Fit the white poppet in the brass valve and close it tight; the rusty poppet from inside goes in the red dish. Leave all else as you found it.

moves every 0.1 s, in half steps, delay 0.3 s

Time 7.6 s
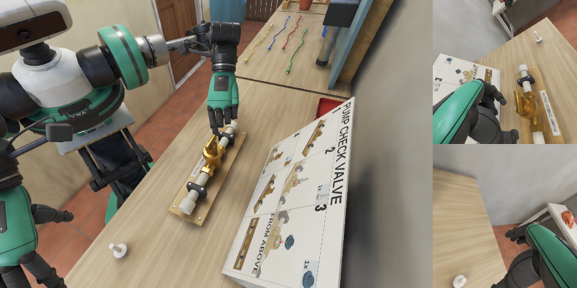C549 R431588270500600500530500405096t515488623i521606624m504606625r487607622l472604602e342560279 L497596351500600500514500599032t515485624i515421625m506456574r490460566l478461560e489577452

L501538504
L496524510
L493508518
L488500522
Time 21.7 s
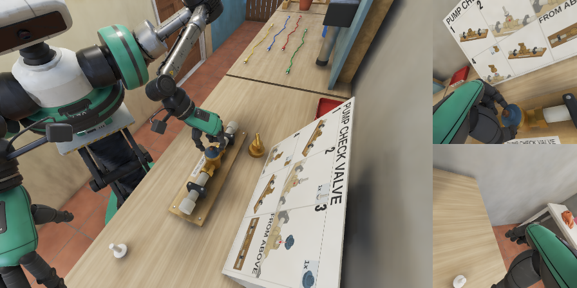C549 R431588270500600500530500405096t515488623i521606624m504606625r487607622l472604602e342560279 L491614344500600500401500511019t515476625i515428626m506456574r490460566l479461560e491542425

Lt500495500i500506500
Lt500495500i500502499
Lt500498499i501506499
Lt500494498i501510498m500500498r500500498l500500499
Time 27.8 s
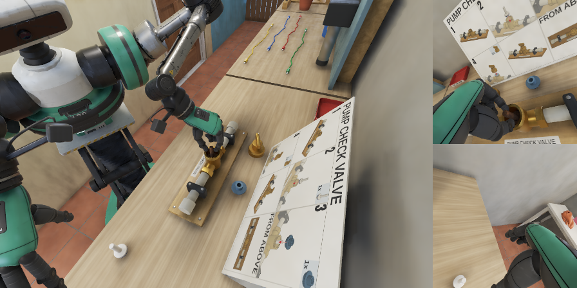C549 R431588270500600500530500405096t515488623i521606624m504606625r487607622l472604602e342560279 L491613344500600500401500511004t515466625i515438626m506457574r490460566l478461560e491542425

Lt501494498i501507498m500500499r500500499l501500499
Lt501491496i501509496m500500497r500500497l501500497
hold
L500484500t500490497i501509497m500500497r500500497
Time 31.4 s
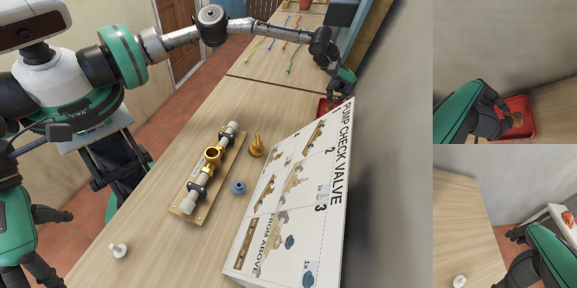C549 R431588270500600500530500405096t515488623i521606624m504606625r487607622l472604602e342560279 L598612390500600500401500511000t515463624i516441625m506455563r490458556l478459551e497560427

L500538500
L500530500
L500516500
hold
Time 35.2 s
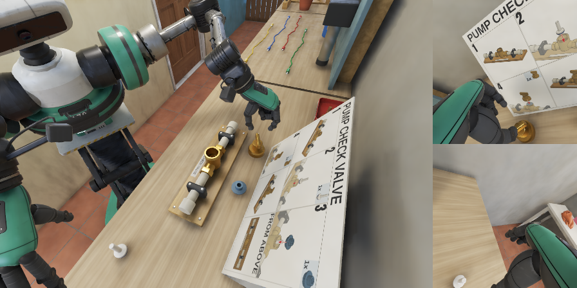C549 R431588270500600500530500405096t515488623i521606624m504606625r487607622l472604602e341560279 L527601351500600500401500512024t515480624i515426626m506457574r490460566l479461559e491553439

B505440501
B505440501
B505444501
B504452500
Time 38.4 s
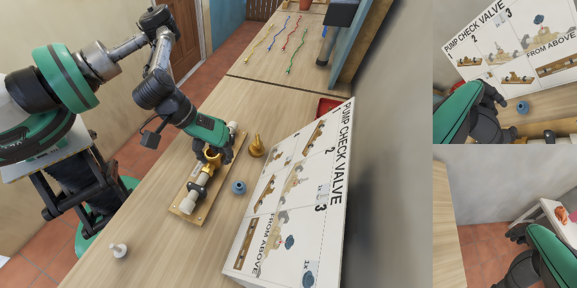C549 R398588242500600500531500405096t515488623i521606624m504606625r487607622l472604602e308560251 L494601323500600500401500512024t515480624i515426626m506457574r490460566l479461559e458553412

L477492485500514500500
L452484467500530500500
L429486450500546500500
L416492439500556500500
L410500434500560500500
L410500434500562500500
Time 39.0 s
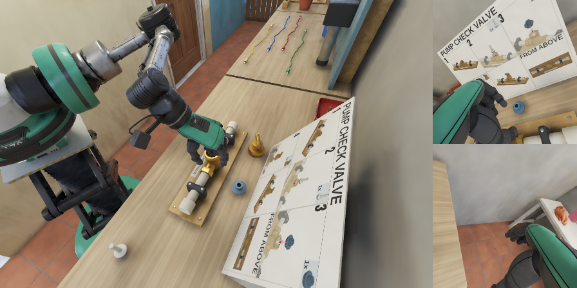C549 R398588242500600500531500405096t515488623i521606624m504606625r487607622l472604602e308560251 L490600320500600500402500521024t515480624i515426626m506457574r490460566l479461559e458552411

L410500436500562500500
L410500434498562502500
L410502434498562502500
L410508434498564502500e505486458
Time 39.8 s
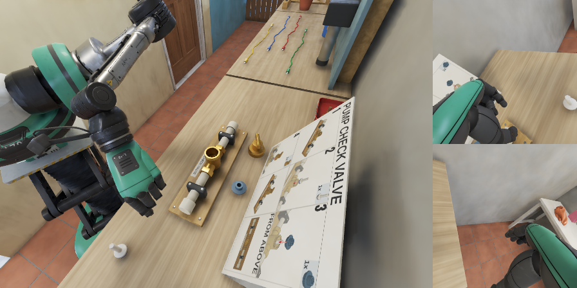C549 R398588242500600500531500405096t515488623i521606624m504606625r487607622l472604602e309560251 L454600296501600501450500587024t515480624i515426626m506457574r490460566l479461559e457543401

L448560463498544502500
L465550476498530502500
L483530487
hold
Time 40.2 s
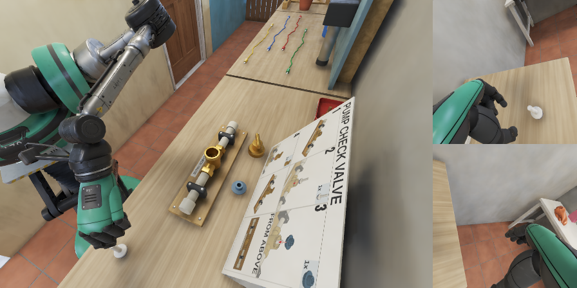C549 R398588242500600500531500405096t515488623i521606624m504606625r487607622l472604602e308560251 L438609285501600501491499600024t515480624i515426626m506457574r490460566l479461560e459543389

hold
L500498502500500500500
hold
hold
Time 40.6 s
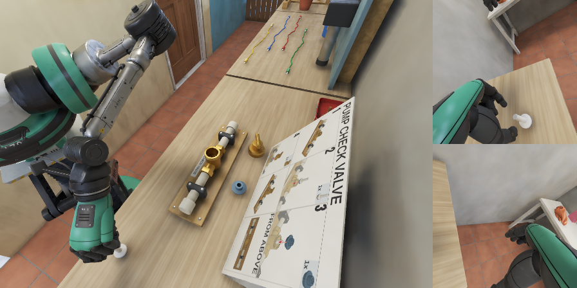C549 R398588242500600500531500405096t515488623i521606624m504606625r487607622l472604602e308560251 L433616282500600500504500600024t515480624i515426626m506457574r490460566l479461560e459544383

L498512500t500495500i500507500
L496524500
L494534500t500495500i500507500
L496536500t500496500i501507500
L498532502t500496500i501507500
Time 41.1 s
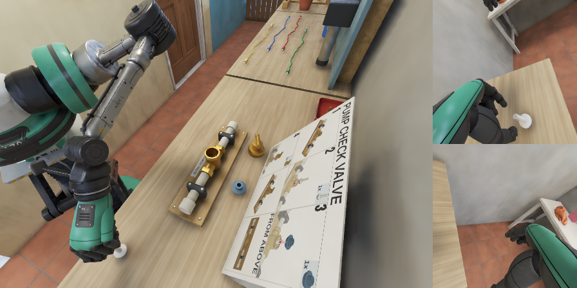C549 R398588242500600500531500405096t515488623i521606624m504606625r487607622l472604602e308560251 L433616282500600500504500600023t515480624i515427626m506457574r490460566l479461560e459544383

L500522502t500496500i501507500
L500510500t500495500i501507500
Lt500495500i501507500
Lt500495500i501507500
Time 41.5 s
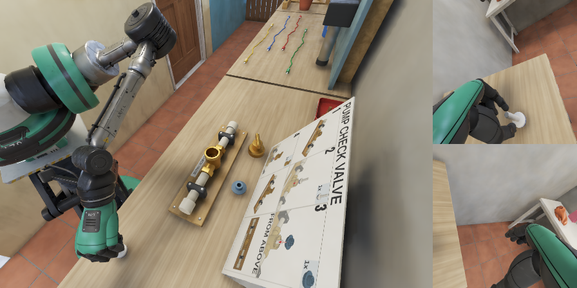C549 R398588242500600500531500405096t515488623i521606624m504606625r487607622l472604602e308560251 L432623282500600500504500600012t515474624i516436626m506457574r490460566l479461560e460546381

Lt500495500i501507499
Lt500498499i500504498
Lt500494498i500508497m500500498r500500499l500500499
Lt501490497i501510496m500500497r500500497l500500497
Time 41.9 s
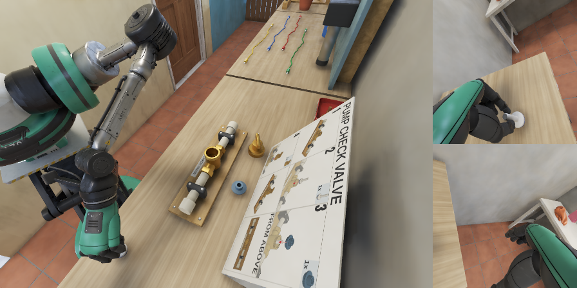C549 R398588242500600500531500405096t515488623i521606624m504606625r487607622l472604602e308560251 L432625282500600500504500600003t515469625i517444627m506457575r490460566l479461560e460546381

Lm500500497
Lm500500497r500500497
L500494500m500500497r500500497l501500498
L500474500m500500497l501499498
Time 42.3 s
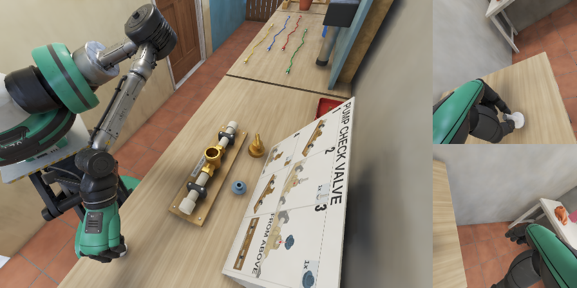C549 R398588242500600500531500405096t515488623i521606624m504606625r487607622l472604602e308560251 L432625282500600500504500600002t515468624i516446626m506457573r490460565l479460558e460546381

L502448502m500500497r500500497l501499498
L504432506m500500497r500500497l500500498
L511428515
L530428532m500500497r500499497l500500498
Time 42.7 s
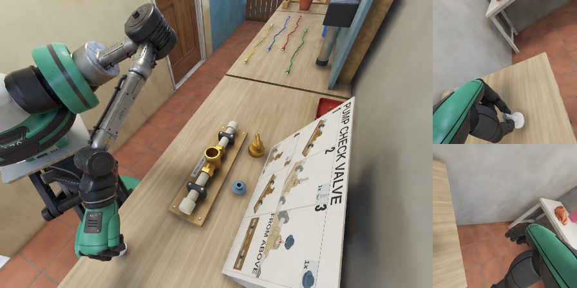C549 R398588242500600500531500405096t515488623i521606624m504606625r487607622l472604602e308560251 L432623282500600500504500600002t515468624i516446626m507457569r490460561l479460555e460545381

L547430551e503524576
L562438570e504544590
L571450581m500499498r500499499l500499499
L577468587
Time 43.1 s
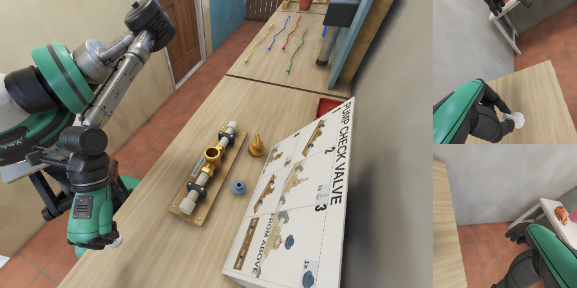C549 R398588242500600500531500405096t515488623i521606624m504606625r487607622l472604602e308560251 L435609285500600500504500600002t515468624i516446626m507457566r490460559l479460553e459544389

L579486591
L581496591m500499499r499499499l500499499
L583500591
L582502593502498498500
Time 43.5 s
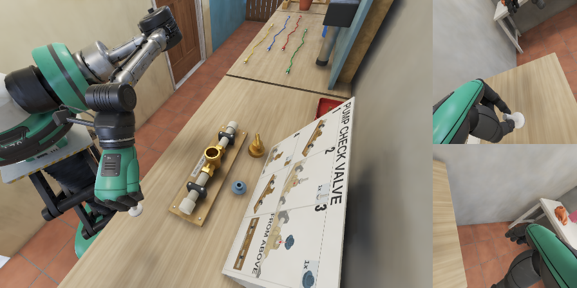C549 R398588242500600500531500405096t515488623i521606624m504606625r487607622l472604602e308560251 L449599299500600499505501600002t515468624i516446626m507456564r490459557l479459552e460554407

L582502593
L582500593
L583500591
L579502589504500500500
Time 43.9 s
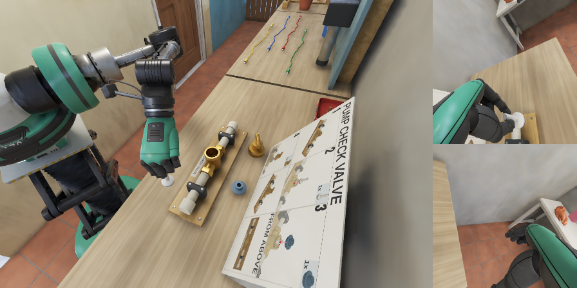C549 R398588242500600500531500405096t515488623i521606624m504606625r487607622l472604602e308560251 L465598317500600499505501600003t515468624i516446626m507455563r490458556l478458551e457571422

L573502583e487524513
L556508564e489514511
L537514542
L519512521
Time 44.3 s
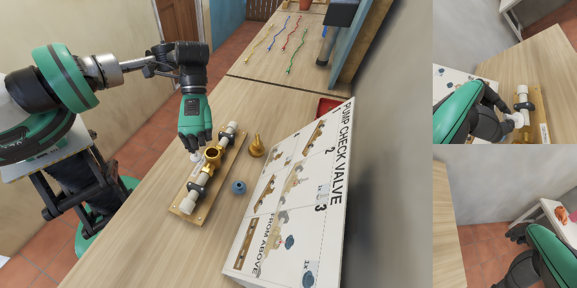C549 R398588242500600500531500405096t515488623i521606624m504606625r487607622l472604602e308560251 L482598335500600499505501600003t515468624i516446626m507455563r490458556l478458551e452584427

hold
hold
hold
L498508494506500498500
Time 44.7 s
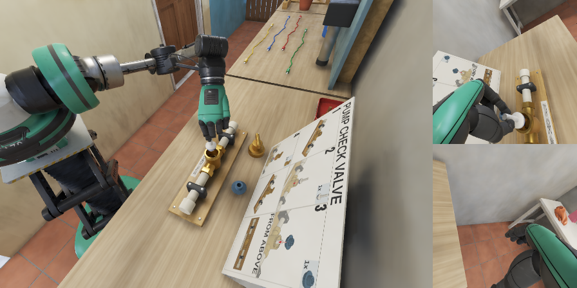C549 R398588242500600500531500405096t515488623i521606624m504606625r487607622l472604602e308560251 L491600344500600499505501600003t515468624i516446626m507455563r490458556l478458551e451587429

L499518488508500496500
L499528490508500496500
L500536496
L500542500
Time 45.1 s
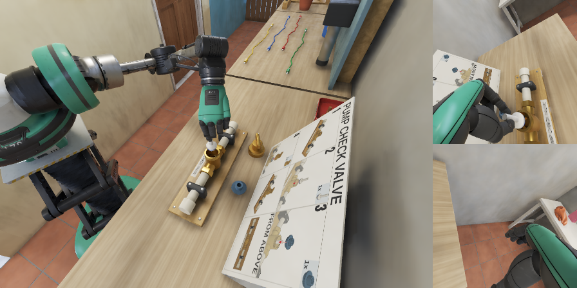C549 R398588242500600500531500405096t515488623i521606624m504606625r487607622l472604602e309560251 L491601344500600501504499600003t515468624i516446626m507455563r490458556l478458551e451586429

L498544502498500500500
L500536500
L500526500
L500514500
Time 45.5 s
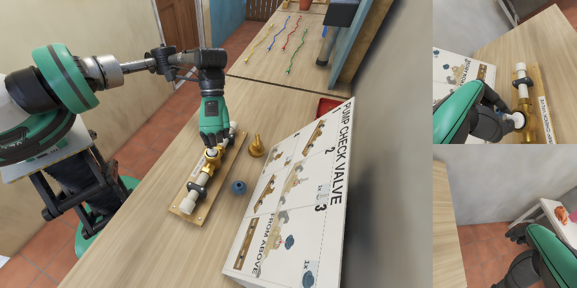C549 R398588242500600500531500405096t515488623i521606624m504606625r487607622l472604602e309560251 L491608343502600505504495600003t515468624i516446626m507455563r490458556l478458551e451587429

hold
hold
Lt501493498i501507498r500499500
L500498500t500498499i500502499
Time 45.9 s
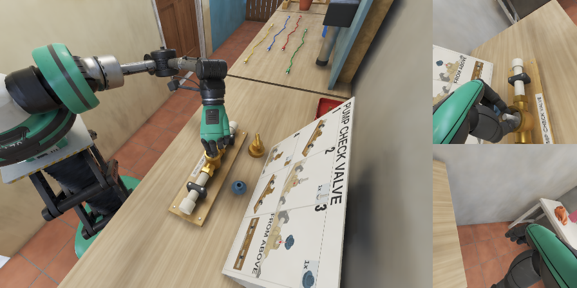C549 R398588242500600500531500405096t515488623i521606624m504606625r487607622l472604602e309560251 L491614342502600504504496600003t515468624i516446626m507455563r490458556l478458551e449589430

Lt500501500i500499500r500501500
L500492500t500502500r500501500
L500472500t500502500i500498500
L504450496t500502500i499498500
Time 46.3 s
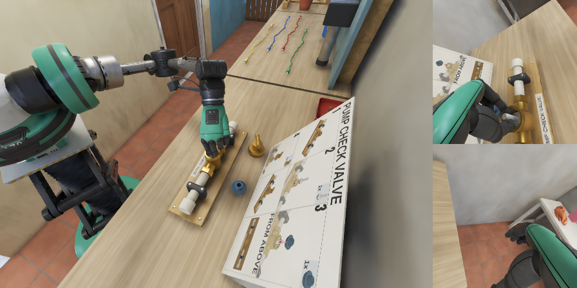C549 R398588242500600500531500405096t515488623i521606624m504606625r487607622l472604602e308560251 L491614342502600504504496600003t515468624i516445626m507455563r490457556l478458551e449589430

L521446479t500505500i499493500m500500502r500500501l500501501
L542464461t500510500i499486500m500499504r500501504
L562504444498500502500t500514500i499482499m500501505l501502505
L570544438496500502500t501514500i500483500m500502507r500501507l501501503
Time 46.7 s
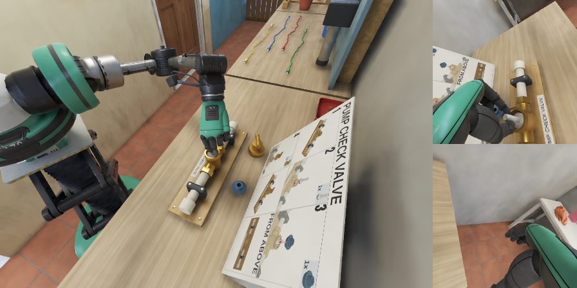C549 R398588242500600500531500405096t515488623i521606624m504606625r487607622l472604602e309560251 L491609342502600504504496600006t515470624i516444626m507455563r490458556l478458551e451587429

L568572442494500500500t501508500l501501506
L559580452t500502500i500495500m500501505r500500504l500501504
L542572467496500500500t500499500m500500503r500500502l500501504
L525556478r500500502
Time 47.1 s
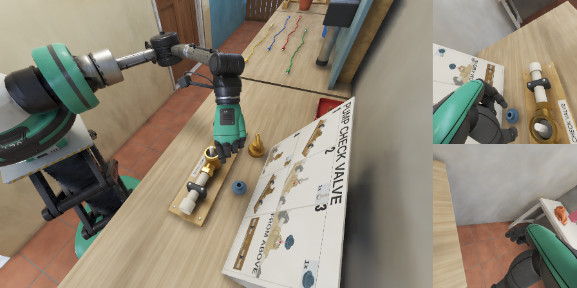C549 R398588242500600500531500405096t515488623i521606624m504606625r487607622l472604602e309560251 L501608332500600503505497600028t515483624i515426625m507456568r490460561l479460555e457571421

L513532489m500500501
hold
hold
L498500502
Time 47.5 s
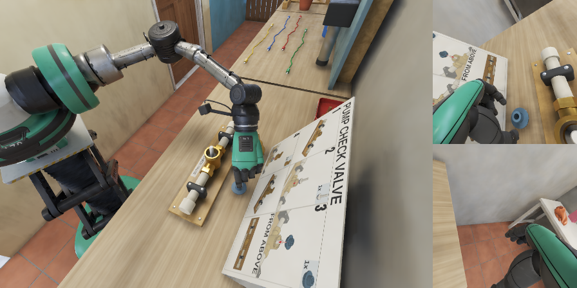C549 R398588242500600500531500405096t515488623i521606624m504606625r487607622l472604602e309560251 L510622324499600501505499600032t515486624i515421625m507457573r490460565l478461559e461563410

hold
L498506500t500495500i500505500
L496516496
L494530496t500495500i500505500
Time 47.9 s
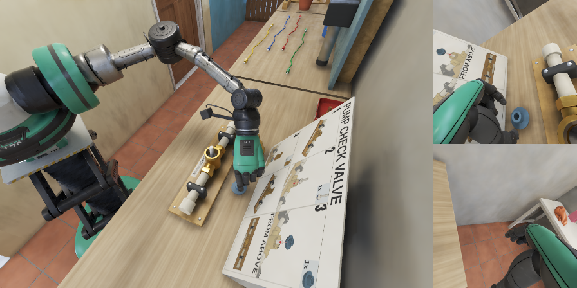C549 R398588242500600500531500405096t515488623i521606624m504606625r487607622l472604602e309560251 L511623323500600500505500600032t515485624i515421625m507457574r490460566l478461559e461563409

L494536496t500496500i500505500
L498534498t500496500i500505500
L500526500t500496500i500505500
L500516502t500496500i500505500
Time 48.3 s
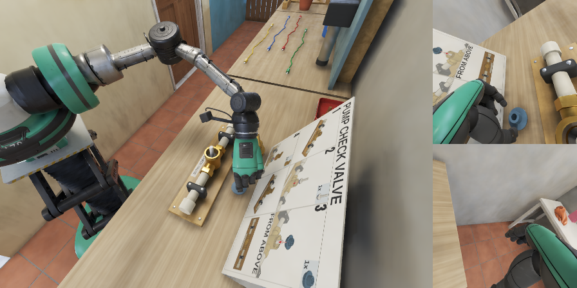C549 R398588242500600500531500405096t515488623i521606624m504606625r487607622l472604602e309560251 L510626323500600501505499600025t515481624i515426625m507457574r490460566l478461559e461564409

Lt500496500i500505500
Lt500496500i500505500
Lt499495500i500506500
L500500500t499495500i500506500
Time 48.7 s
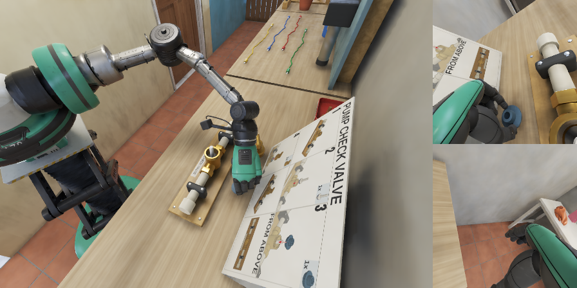C549 R398588242500600500531500405096t515488623i521606624m504606625r487607622l472604602e309560251 L510632322500600501505500600018t515477624i515431626m507457574r490460566l478461559e462565408

Lt500495500i501506500
L500500500t500498499i500503499
Lt501494498i501507498m500500499r500500499l501500499
Lt501491497i501509497m500500497r500500497l501500497
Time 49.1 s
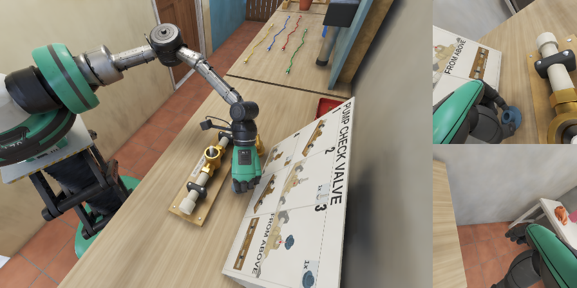C549 R398588242500600500531500405096t515488623i521606624m504606625r487607622l472604602e309560251 L510632322500600500505500600010t515472625i515437626m507457574r490460566l478461559e462565408

hold
L500486500t501490498i501509497m500500497r500500497
L498464502t501491498m500500497r500500497l501499497
L494442506m500500497
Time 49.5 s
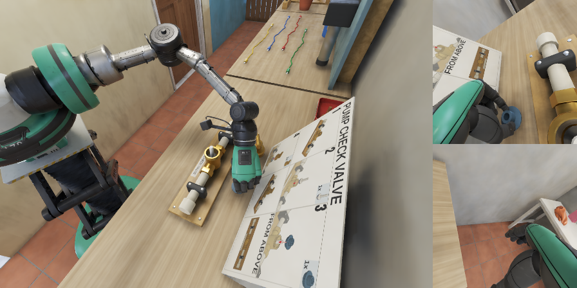C549 R398588242500600500531500405096t515488623i521606624m504606625r487607622l472604602e309560251 L510632322500600500505500600009t515472624i515438626m507457573r490460565l479461558e462565408

L487430513m500500497r500500497
L479422523m500500497r500499497l500500498
L470412530
L462410538m500500497r500499497l500500498
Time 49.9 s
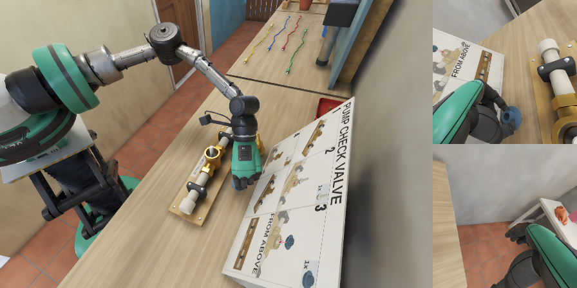C549 R398588242500600500531500405096t515488623i521606624m504606625r487607622l472604602e309560251 L509626323500600500505500600009t515471624i515439625m507456569r490460561l479460555e461564410

L453412545
L447432555500500502500
L440460560m500499498r499499499l500499499e471578542
L446490557e470574534
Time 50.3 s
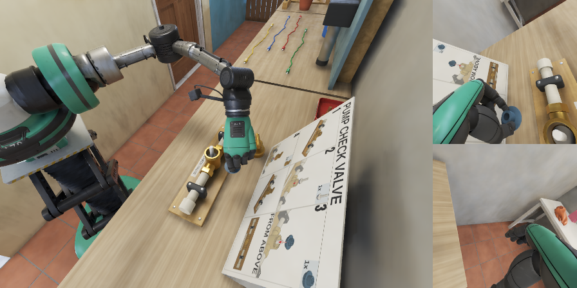C549 R398588242500600500531500405096t515488623i521606624m504606625r487607622l472604602e309560251 L504609329501600500505500600009t515471624i515439625m507456566r490459558l479460553e458568419

L459508544e474552524
L476512525r500498499l500499499
hold
hold
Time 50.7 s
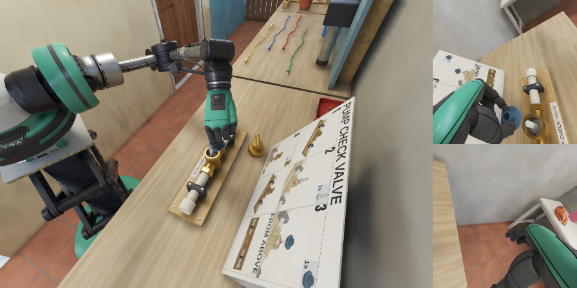C549 R398588242500600500531500405096t515488623i521606624m504606625r487607622l472604602e308560251 L494600340501600499504501600009t515471624i515439625m507455563r490458557l479459551e453583427

hold
hold
L498508498502500502500
L496516496
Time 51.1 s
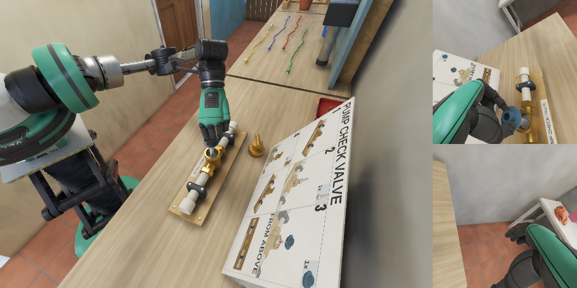C549 R398588242500600500531500405096t515488623i521606624m504606625r487607622l472604602e308560251 L491602343500600500505500600009t515471624i515439625m507455563r490457556l478458550e451588429

L498526496
L500534498
L500538500
L498538500
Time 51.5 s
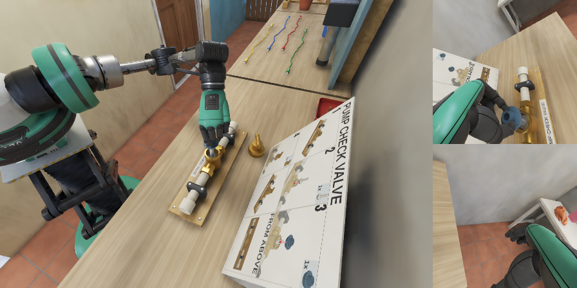C549 R398588242500600500531500405096t515488623i521606624m504606625r487607622l472604602e308560251 L490604343499600501505499600009t515471624i515439625m507455563r490457556l478458550e451587429

L498532500
L500524502
L500512502
hold
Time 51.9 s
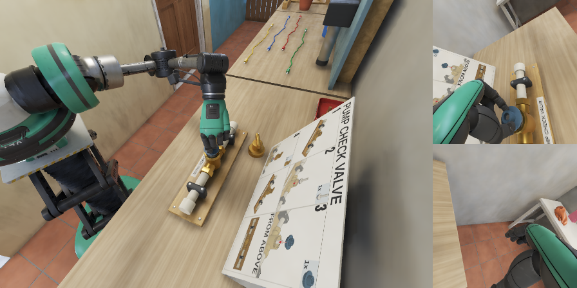C549 R398588242500600500531500405096t515488623i521606624m504606625r487607622l472604602e308560251 L490611343499600501505499600009t515471624i515439625m507455563r490457556l478458550e449590430

hold
L500504500
hold
Lt501495499i501504499
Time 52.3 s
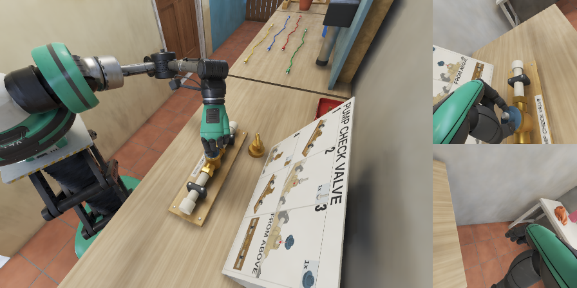C549 R398588242500600500531500405096t515488623i521606624m504606625r487607622l472604602e308560251 L490614343499600500505500600009t515471624i515439625m507455563r490457556l478458550e449592430

L500502500t500499500i500499500
Lt500501500
L500500500t500502500i500498500
L500486500t500502500i500497500
L500462502t500503500i499497500
L510446505500490500500t500507500i499491500m500501504r500502504l500501503
L525450514500476500500t500505500m500502507r500501503
L539468518500460500500m499501507r500502507l501502506
L547486523500448498500m499500506r500501504l501501503
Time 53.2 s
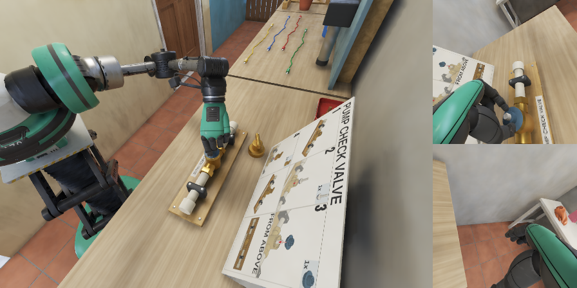C549 R398588242500600500531500405096t515488623i521606624m504606625r487607622l472604602e308560251 L491611343499600501505499600014t515474624i515436625m507455563r490457556l478458550e449591430

L551500523500442498500m499499505r500500504
L551506525500440498500m500500502r500500502l500500502e491504509
L549508523500442500500m500500502r500500502
L547512523500442498500r500500502
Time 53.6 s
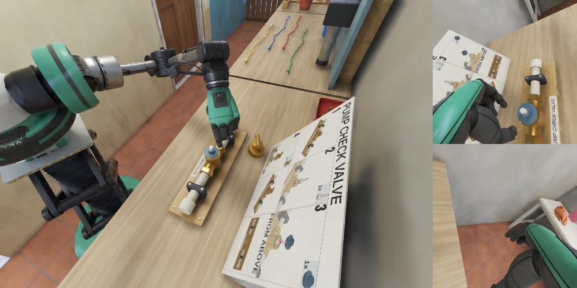C549 R398588242500600500531500405096t515488623i521606624m504606625r487607622l472604602e308560251 L497604346499600501480499598022t514479624i515428625m506457570r490459562l479460556e450590430

L549512523500440498500r500500502l500500502
L549516523500440498500r500501501
L549516523500440498500r500501501
L549516523500440498500
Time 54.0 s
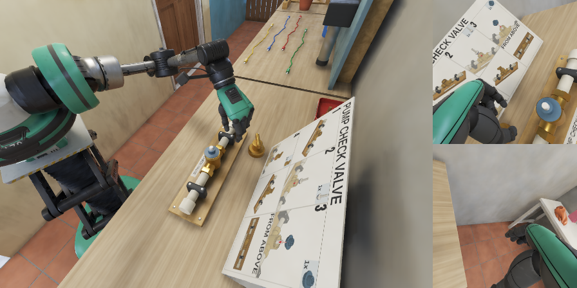C549 R398588242500600500531500405096t515488623i521606624m504606625r487607622l472604602e308560251 L508605350499600500442499582022t514479624i515427625m506457573r490459564l478460558e448591431

L549514523500440498500
L549514523500440498500
L543518521500448498500
L535524516500460498500
